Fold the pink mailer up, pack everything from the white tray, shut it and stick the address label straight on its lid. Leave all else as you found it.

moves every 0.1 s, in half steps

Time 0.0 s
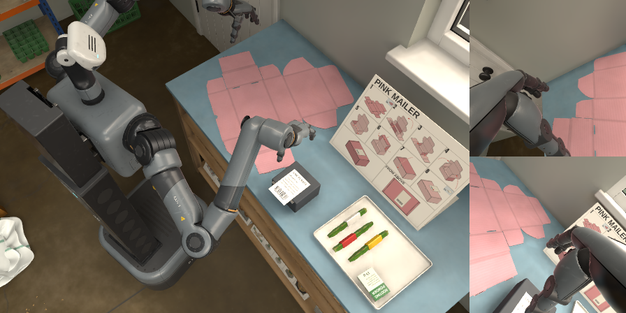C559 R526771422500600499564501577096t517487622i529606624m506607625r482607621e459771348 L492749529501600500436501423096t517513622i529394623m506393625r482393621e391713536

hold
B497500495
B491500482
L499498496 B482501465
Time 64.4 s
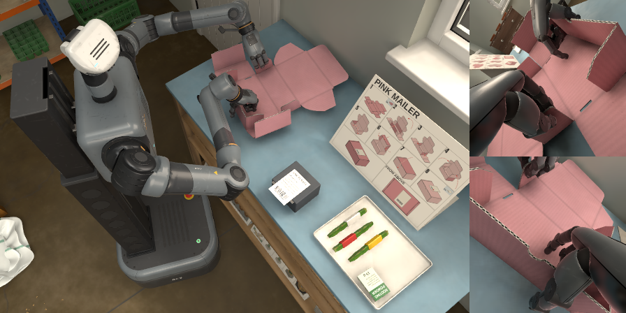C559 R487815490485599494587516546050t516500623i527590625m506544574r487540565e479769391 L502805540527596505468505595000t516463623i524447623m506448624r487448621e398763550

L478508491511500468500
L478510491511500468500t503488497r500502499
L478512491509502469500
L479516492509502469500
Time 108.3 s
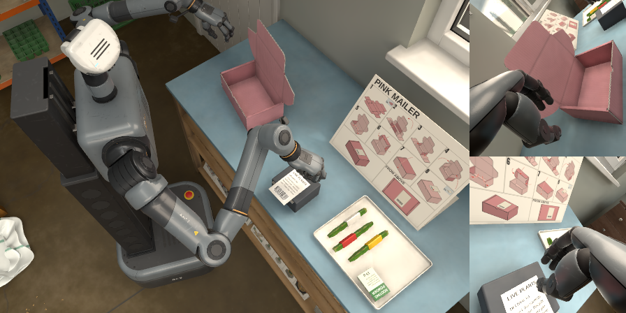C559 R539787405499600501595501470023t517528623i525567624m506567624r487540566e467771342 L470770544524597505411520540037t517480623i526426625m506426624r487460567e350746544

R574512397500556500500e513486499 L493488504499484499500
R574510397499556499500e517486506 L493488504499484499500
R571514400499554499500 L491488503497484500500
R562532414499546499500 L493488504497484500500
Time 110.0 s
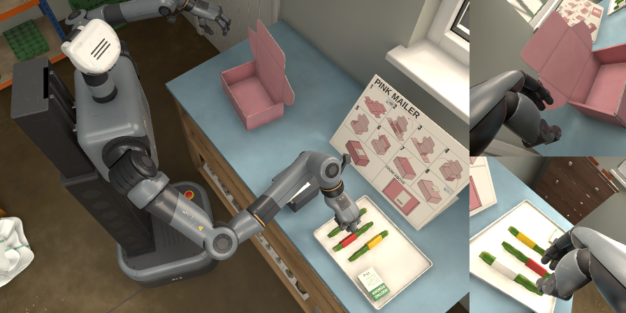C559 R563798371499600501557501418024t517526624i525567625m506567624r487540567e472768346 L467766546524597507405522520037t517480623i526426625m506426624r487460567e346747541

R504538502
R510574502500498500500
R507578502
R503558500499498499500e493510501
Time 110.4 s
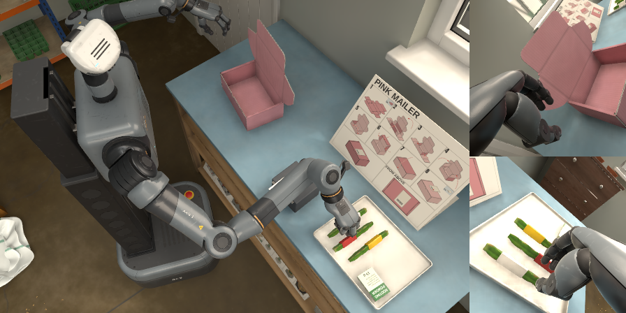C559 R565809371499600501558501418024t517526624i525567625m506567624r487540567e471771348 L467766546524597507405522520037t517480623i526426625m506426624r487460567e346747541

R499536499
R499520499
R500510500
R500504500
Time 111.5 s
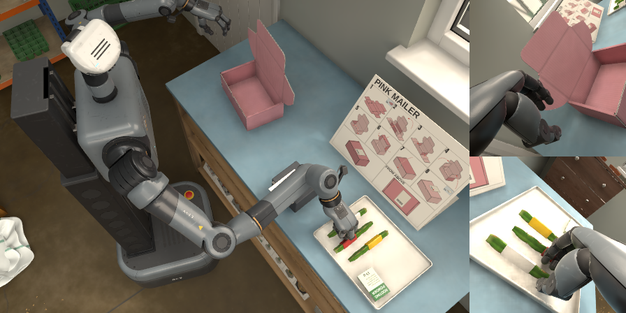C559 R564815371500600500558501419024t517526624i525567625m506567624r487540567e470772348 L467766546524597507405522520037t517480623i526426625m506426624r487460567e346747541

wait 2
Rt500505500i499494500m500495500
hold
Rt500505500i499494500m500495500
Rt500505500i499494500m500495500
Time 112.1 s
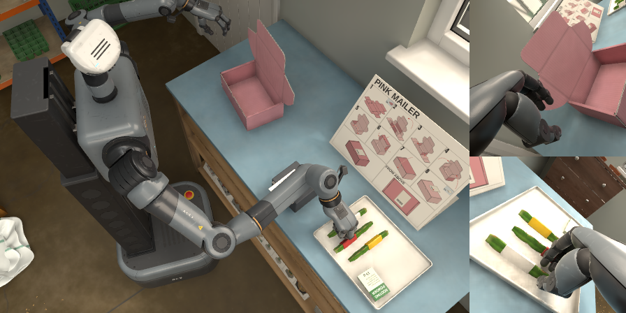C559 R564815371500600500558501419015t517531624i525562625m506562625r487540567e470772348 L467766546524597507405522520037t517480623i526426625m506426624r487460567e346747541

Rt500504500i499494500m500495500
Rt500505500i499494500m500495500
Rt500505500i499493500m500495500
Rt500505500m500495500
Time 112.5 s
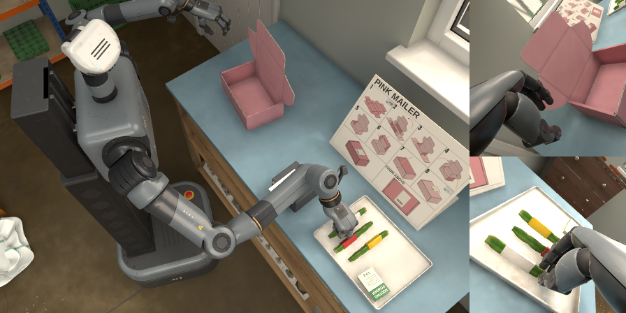C559 R564815371500600500558501419004t517536624i524555626m506556625r487540567e470772348 L467766546524597507405522520037t517480623i526426625m506426624r487460567e346747541

Rt500501500i500498499m500495500
Rt502514495i499490496m500494497r500500499
Rt504528487i499484493m500489493r500500497
Rt506538479i498479490m500485489
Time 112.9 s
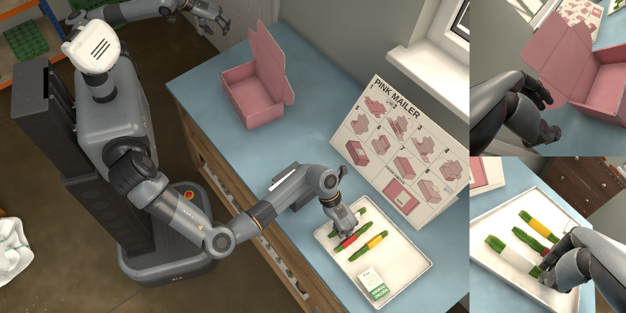C559 R564815371500600500558500419000t517538624i524553625m506554624r487540566e470772348 L467766546524597507405522520037t517480623i526426625m506426624r487460567e346747541

R500498500r500500497
R500492500t506535481i498478489m500483490r500500497
R500482500i498477489r500500497
R500472500r500500497
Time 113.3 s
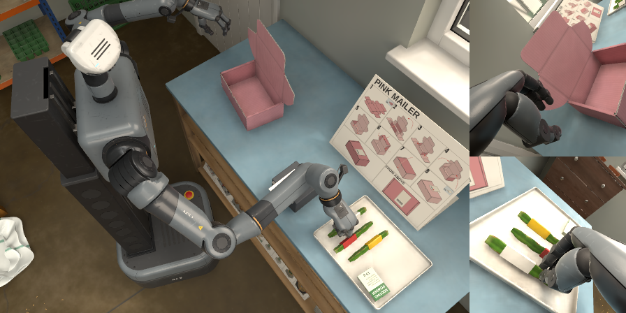C559 R564813371500600500558501419000t516539623i524553625m506553624r487540562e470771347 L467766546524597507405522520037t517480623i526426625m506426624r487460567e346747541

R500456500
R500436500r500500497
R501444501
R501472501
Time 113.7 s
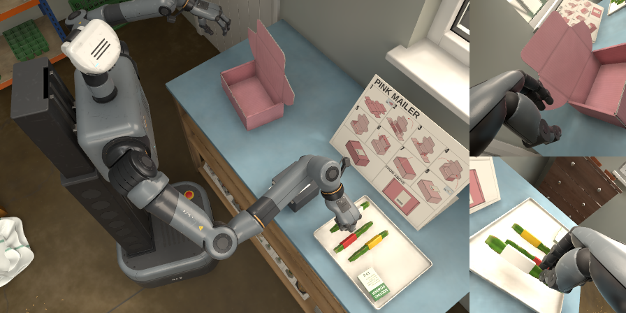C559 R565803371500600501558500419000t516539623i524553625m506553624r487540559e472769347 L467766546524597507405522520037t517480623i526426625m506426624r487460567e346747541

Rr500501498
hold
hold
R491450511500496500500r500502499
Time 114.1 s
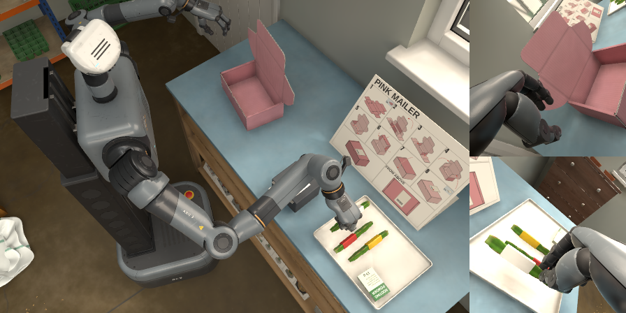C559 R565801371500600500558501419000t516539623i524553625m506553624r487541557e472769347 L467766546524597507405522520037t517480623i526426625m506426624r487460567e346747541

R479406528500490500500e513476490
R456424561500478500500e502488490 Le499492501
R435468592501466501500e489510497
R426490605500460503500e486520502
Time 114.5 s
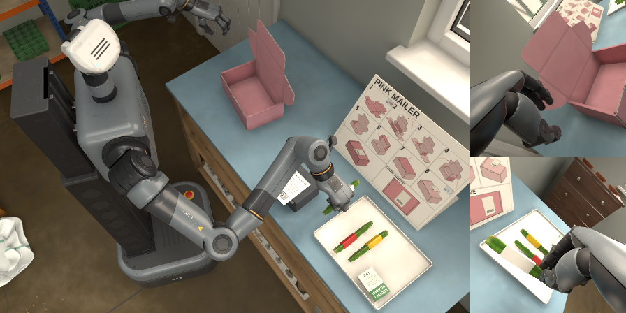C559 R556787383500600501571501429000t516539623i524553625m506553624r486543556e472767345 L467765546524597507405522520037t517480623i526426625m506426624r487460567e346746541

R425496610499460501500e491520508
R423498608500460500500e494518514
R423496608501460501500e497518520
R422496610501460501500e504514527
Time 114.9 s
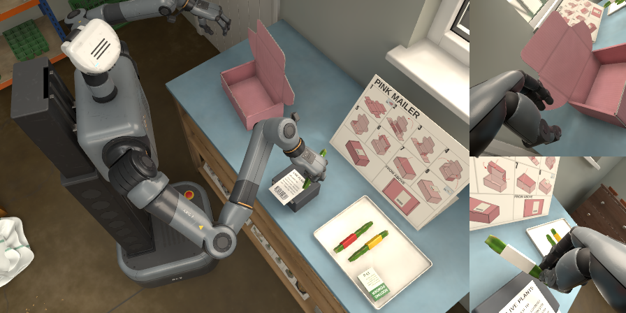C559 R539786407500600500589500454000t516539623i524553625m506553624r486543556e470771348 L467766546524597507405522520037t517480623i526426625m506426624r487460567e346746541

R425498610501460501500e508512531
R425498610501460501500e510510537
R423496608500460503500
R425496607501460501500
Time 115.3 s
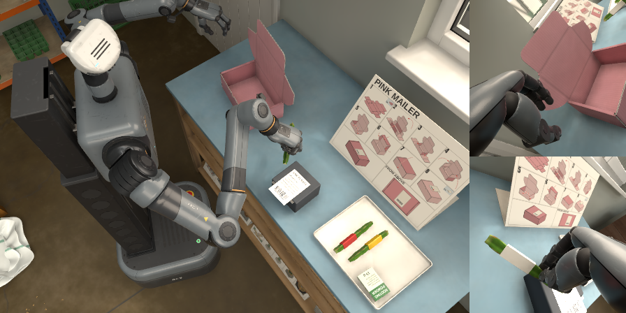C559 R523785431499600500598501482000t516539623i524553625m506553624r486543556e473773356 L467766546524597507405522520037t517480623i526426625m506426624r487460567e346746541

R426496608501460501500
R436498613500462500500
R449500617500466500500e523490571
R463502623501470501500e523484580
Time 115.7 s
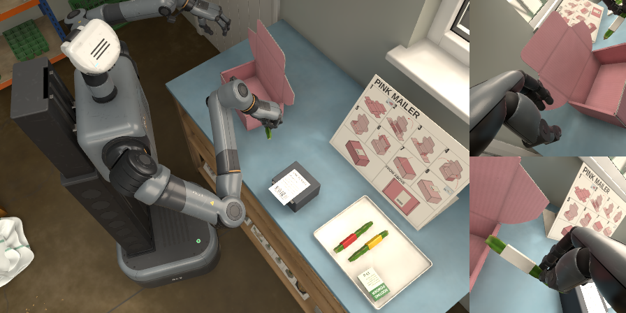C559 R508785456499600499599501511000t516539623i524553625m506553624r486543556e477773371 L467766546524597507405522520037t517480623i526426625m506426624r487460567e346746541

R474502627501472501500e517482588
R477502627501474501500e513478592
R477504627503474500500e507476589
R480520621503476500500e511462575
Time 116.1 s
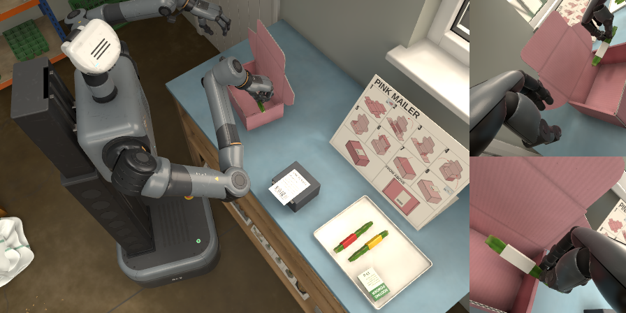C559 R503786484499600499595501531000t516539623i524553625m506553624r486543556e480768391 L467766546524597507405522520037t517480623i526426625m506426624r487460567e346747541

R483542607501478499500e520444559
R491580566503486500500e508474526
R499608523e489518500
R501604501e485532490
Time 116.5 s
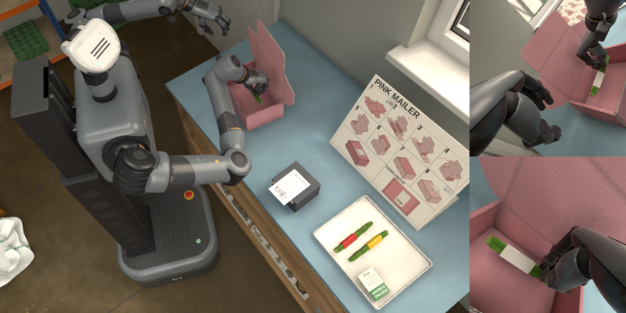C559 R500799499499600498591501541000t516539623i524553625m506553624r486543556e481763399 L467766546524597507405522520037t517480623i526426625m506426624r487460567e346746541

R503582497
R503554497
R501528499
hold
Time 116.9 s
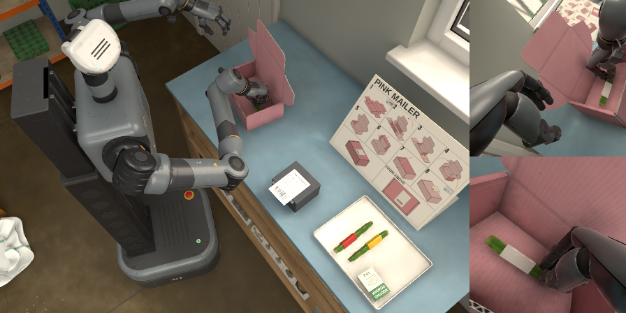C559 R500814499499600499591501541000t516539623i524553625m506553624r486543556e478768398 L467766546524597507405522520037t517480623i526426625m506426624r487460567e346747541

R501502499
hold
hold
Rt505527488i499482492m500488494
Rt502510497i499494498m500496498
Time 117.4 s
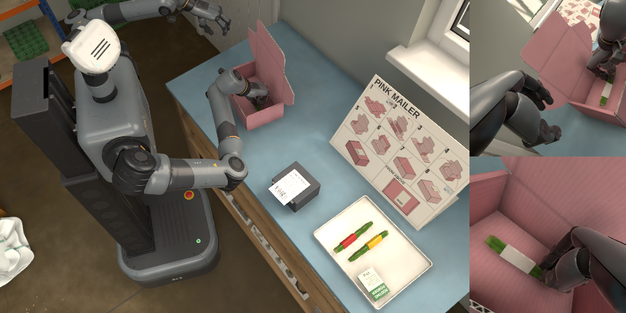C559 R500815499499600500591501541000t516539623i524553625m506553624r486543556e478768398 L467766546524597507405522520037t517480623i526426625m506426624r487460567e346747541

Rt500499500i500501500m500501500
Rt500499500i500501500
Rt500499500i500502500m500502500
Rt500499499i500502499m500502499
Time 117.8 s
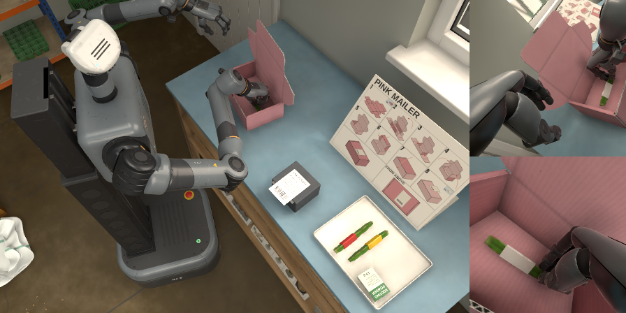C559 R500815499499600500591501541003t516536624i524555626m506555624r486543556e478768398 L467766546524597507405522520037t517480623i526426625m506426624r487460567e346747541

Rt500495499i501509500m500506499r500499502
Rt500491500i501510500m500509500r500499505
Rt500493501i501508500m500507501r500499505
Rt500497501i500503499r500499505
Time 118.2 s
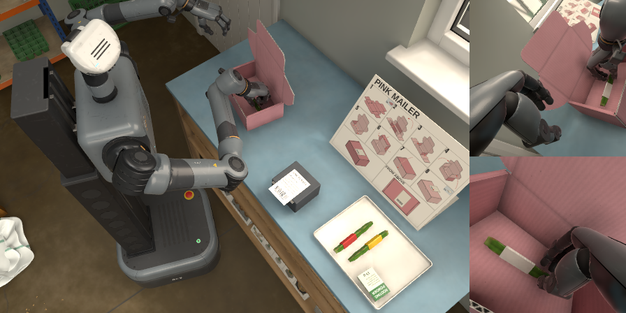C559 R500815499499600500591501541018t516529623i525564625m506563624r487542560e478768398 L467766546524597507405522520037t517480623i526426625m506426624r487460567e346747541

R500492500i500500499r500499505
R500446500r500499505
R499396496
R502384476500506500500e524466491
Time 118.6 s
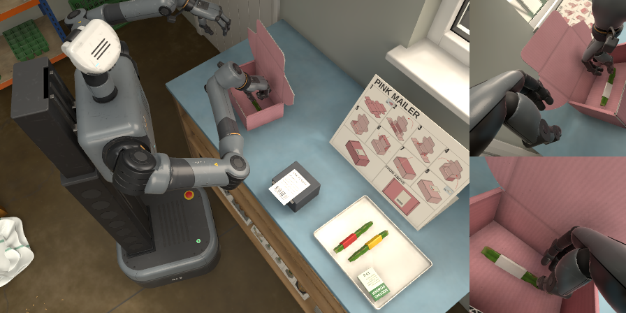C559 R500803499499600500591501541018t516529624i525564624m506564625r487541566e480765398 L467766546524597507405522520037t517480623i526426625m506426624r487460567e346747541

R509400448499512499500e523472472
R514436413499520501500e516494444
R517470384499526501500e506514420
R518488370499528501500e498520408
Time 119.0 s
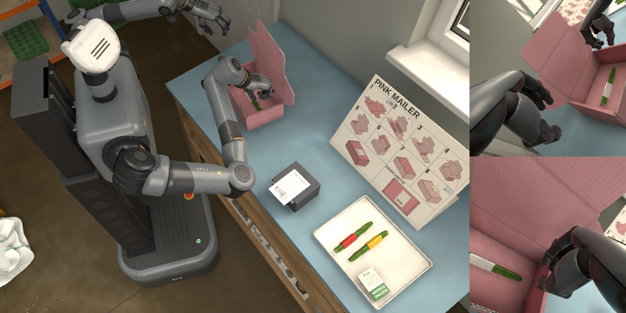C559 R503788481499600500596501528018t516529624i525564624m506564625r487541566e484763386 L467766546524597507405522520037t517480623i526426625m506426624r487460567e346747541

R521492370499530501500e493516405
R528494375499532501500
R540496379497532500500
R558502387497534500500
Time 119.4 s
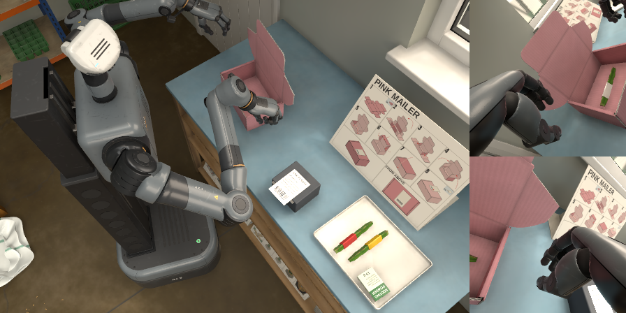C559 R509786454499600501600501505018t516529624i525564624m506564625r487541566e481766366 L467766546524597507405522520037t517480623i526426625m506426624r487460567e346747541

R575506393499534501500e485494432
R584508396499534501500e486488439
R583506399499536499500e487488449
R582506400499536499500e488488456
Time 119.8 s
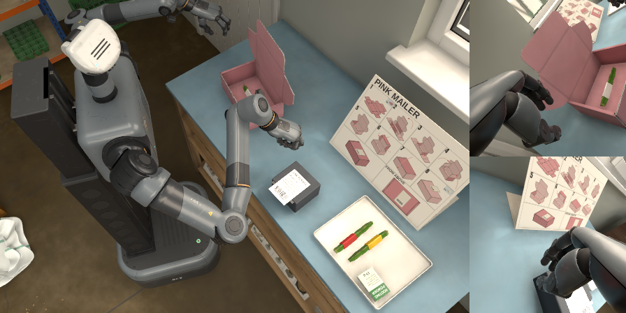C559 R527787431499600501598501479018t516529624i525564624m506564625r487541566e478765352 L467766546524597507405522520037t517480623i526426625m506426624r487460567e346747541

R582506400499534501500e490486463
R582506400500534500500e491484467
R582506400499534499500
R582506400499534499500
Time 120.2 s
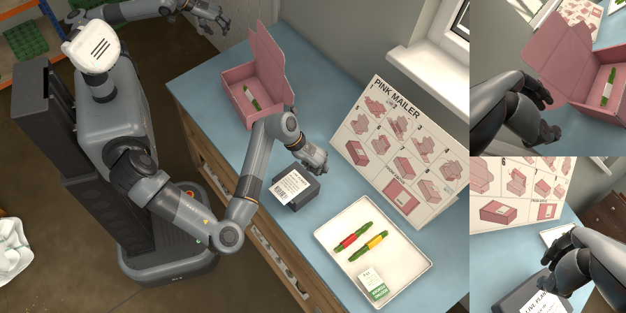C559 R545789409499600500589501454018t516529624i525564624m506564625r487541566e476761345 L467766546524597507405522520037t517480623i526426625m506426624r487460567e346746541

R583504402499534499500
R582506400499534499500
R582506400499534499500e513480502
R582504400499534499500e518476510
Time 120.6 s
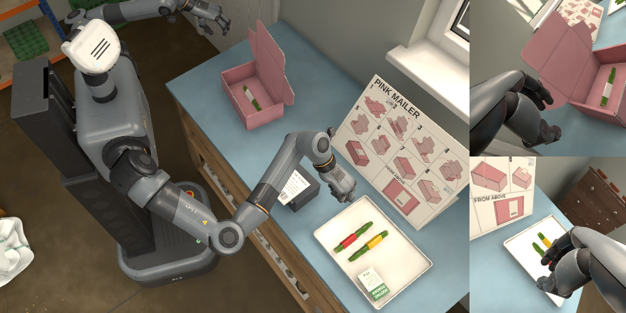C559 R563790387498600500574502433018t516529624i525564624m506564625r487541566e478758345 L467766546524597507405522520037t517480623i526426625m506426624r487460567e346747541

R580508405500534497500e522478520
R570528417500530497500e520488527
R557546432499524499500e518496530
R534534463499512499500
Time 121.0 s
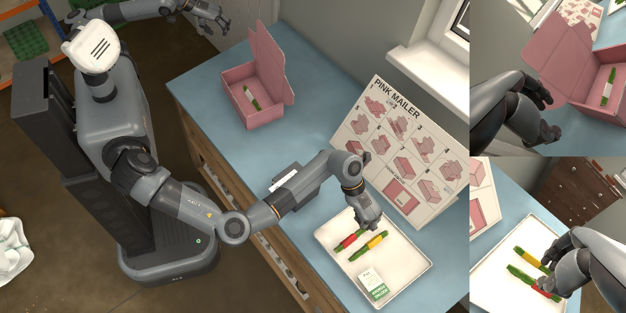C559 R578796369498600501557502418018t516529624i525564624m506564625r487541566e482755350 L467766546524597507405522520037t517480623i526426625m506426624r487460567e346747541

hold
hold
hold
hold
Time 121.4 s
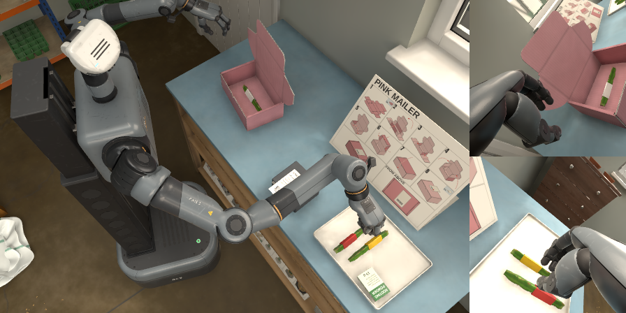C559 R580797367499600501556501417018t516529624i525564624m506564625r487541566e482755351 L467766546524597507405522520037t517480623i526426625m506426624r487460567e346747541

hold
R501502501
hold
hold
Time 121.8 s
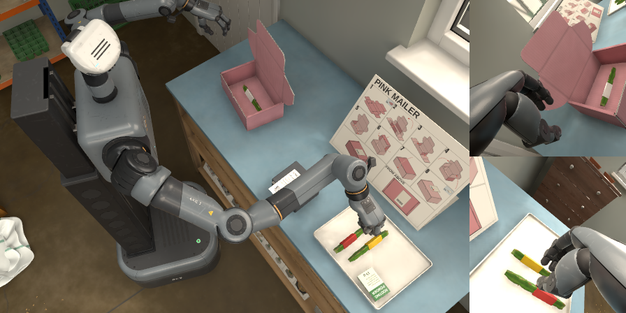C559 R580798368499600501556501417018t516529624i525564624m506564625r487541566e482755351 L467766546524597507405522520037t517480623i526426625m506426624r487460567e346747541

hold
R500540500500498500500t500497500i500502500m500503500
R499576501500496500500i500503500
R499576501
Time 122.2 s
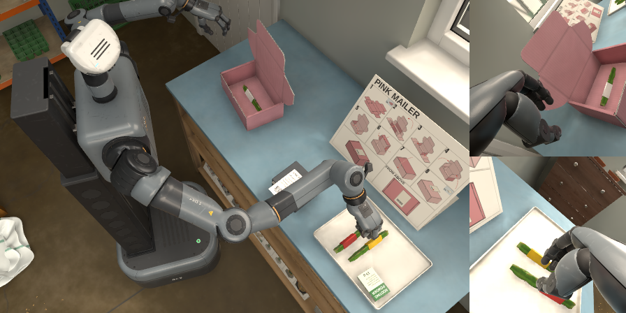C559 R580808368499600500557501418023t516527624i525566624m506567625r487541566e482758352 L467766546524597507405522520037t517480623i526426625m506426624r487460567e346747541

R500556500
R500536500
R499522499
R499510499
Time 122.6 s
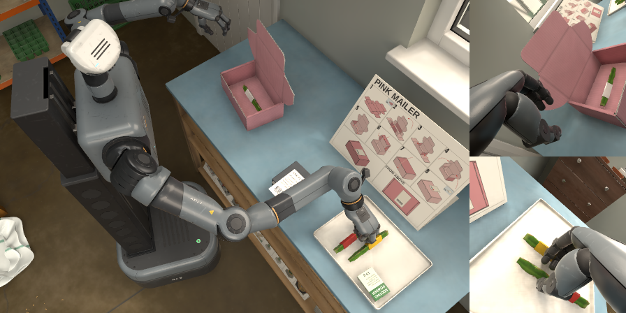C559 R580815368499600501557501418024t516526624i525567624m506567625r487541566e481761354 L467766546524597507405522520037t517480623i526426625m506426624r487460567e346747541

hold
R500500500
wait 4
R499498499
hold
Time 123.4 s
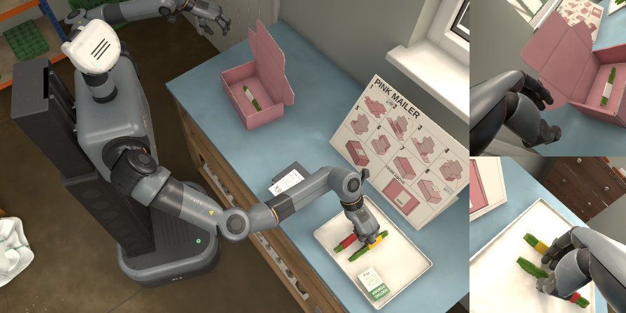C559 R580815368499600501557501418024t516526624i525567624m506567625r487541566e481761354 L467766546524597507405522520037t517480623i526426625m506426624r487460567e346747541

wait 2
Rt501507500i500496500m500495500
hold
Ri500496500m500495500
Rt500505500i500496500m500495500
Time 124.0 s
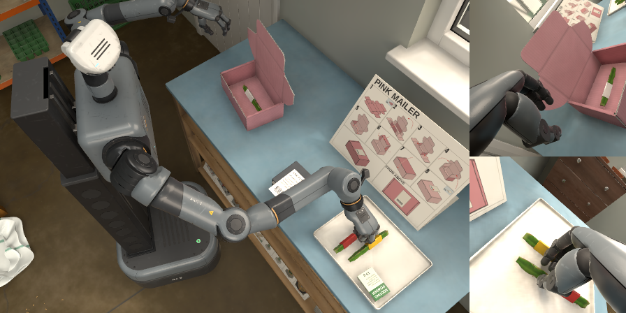C559 R580815368499600501557501418014t517533624i525564624m506562625r487541566e481761354 L467766546524597507405522520037t517480623i526426625m506426624r487460567e346747541

Rt500505500i500496500m500495500
Rt500505500i500496500m500495500
Rt500505500i500495500m500495500
Rt500505500i500495500m500495500
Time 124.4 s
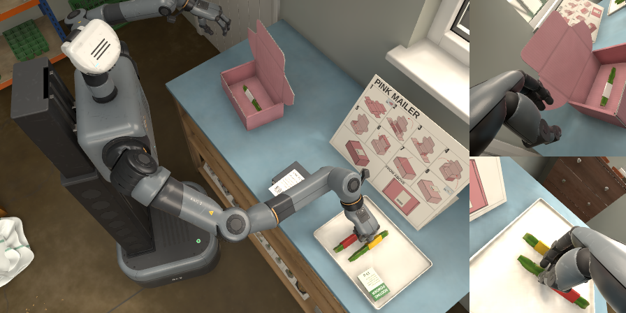C559 R580815368499600501557501418004t517537624i525559625m506557625r487541566e481761354 L467766546524597507405522520037t517480623i526426625m506426624r487460567e346747541

Rt500501500i500495500m500500499
Ri500495500m500500499
Rt500510497i500497499m500495498
Rt502525490i499491496m500488495r500500498
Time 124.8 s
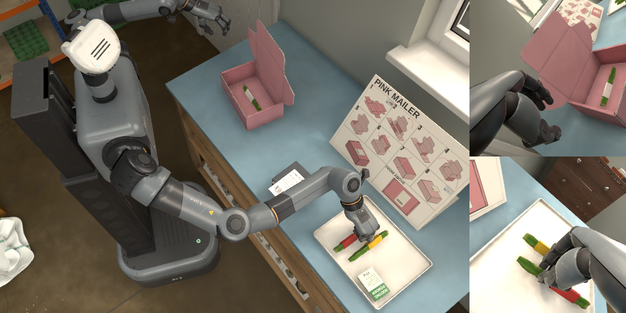C559 R580815368499600501557501418001t517538624i524555625m506556624r487541566e481761354 L467766546524597507405522520037t517480623i526426625m506426624r487460567e346747541

Rt505537481i499485492m500483491r500500497
Rt506539479i499482491m500481489
R500500500t506537480i498481491m500480489r500500497
R500494500t506536480r500500497
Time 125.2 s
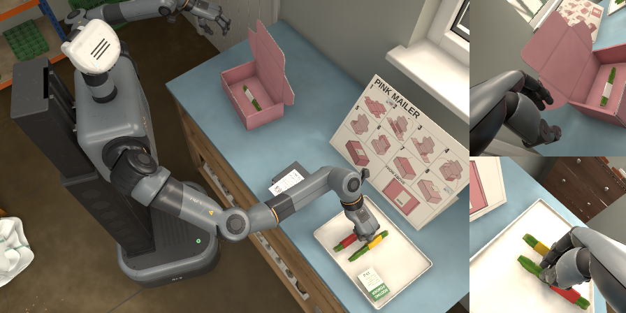C559 R580815368499600500557501418000t516542623i524556624m506555625r487541563e481761354 L467766546524597507405522520037t517480623i526426625m506426624r487460567e346747541

R500484500
R500472500r500500497
R500454500
R500436500e505476485
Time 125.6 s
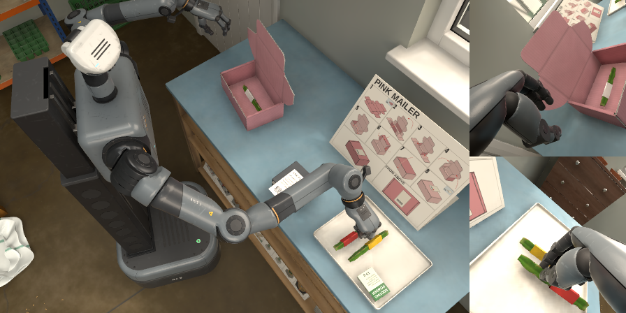C559 R580810368499600501557501418000t516542623i524556624m506555625r487541560e481759353 L467766546524597507405522520037t517480623i526426625m506426624r487460567e346747541

R500442500t507536480r500501498
R500472500
hold
Rm500480488r500501498
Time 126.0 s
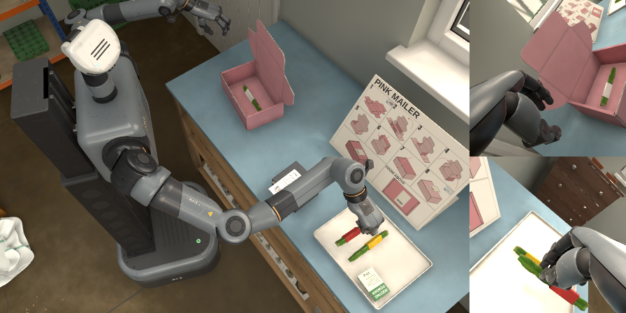C559 R580801368499600501557501418000t516542623i524556624m506555625r487542558e482756351 L467766546524597507405522520037t517480623i526426625m506426624r487460567e346747541

hold
R494474505500498500500
R487426515500494500500
R466416537501486501500
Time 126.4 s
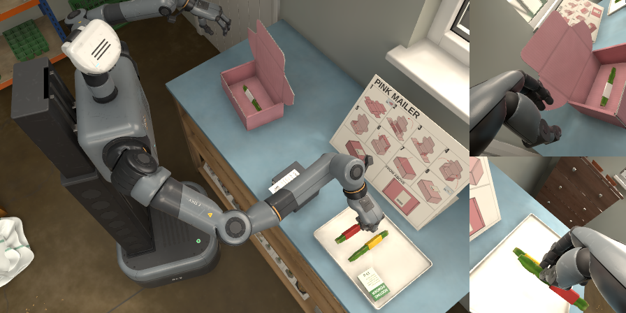C559 R578794369499600501559501419000t516542623i524556624m506555625r486543556e482755349 L467766546524597507405522520037t517480623i526426625m506426624r487460567e346747541

R439448569501474504500e485496470
R423482590501468504500
R418494597501466504500
R417498598503466506500
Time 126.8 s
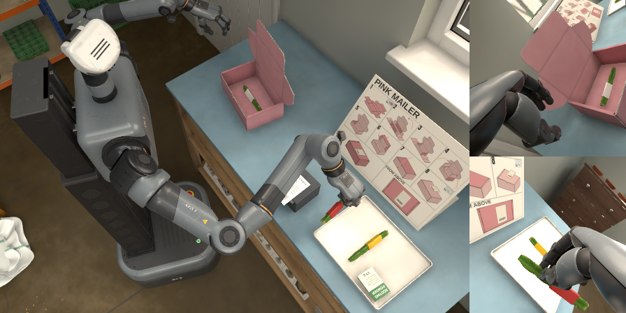C559 R563787387498600501575502434000t516542623i524556624m506555625r486543556e478757344 L467766546524597507405522520037t517480623i526426625m506426624r487460567e346746541

R418498600503464506500
R418498600503464506500e496512504
R415498600503464506500e501510510
R415498600503464506500t508535481e504514518
